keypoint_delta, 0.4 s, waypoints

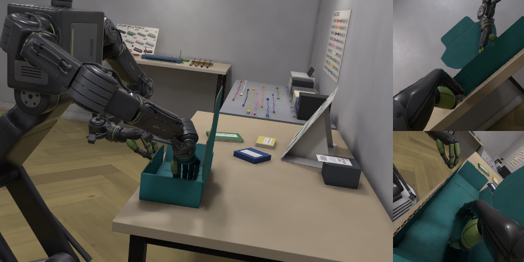R 1 516 1265, 0 100 0, 13 0 99, 57, tips 15 11 124, 21 82 125, 4 83 125, -12 83 122, -28 85 109. L -102 503 1493, 71 68 -17, -64 73 25, 0, tips 15 -41 124, 21 -51 126, 5 -49 125, -13 -51 122, -28 -53 109. Base. Camera 1293, 3 26 97, 99 -11 0

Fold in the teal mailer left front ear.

R499510500498499492499501501t499502500i499504500m500501501r500499500l500500500 L561490506466521478466525471t500498499i500502499m500501500r500499500l500499500 B500500500
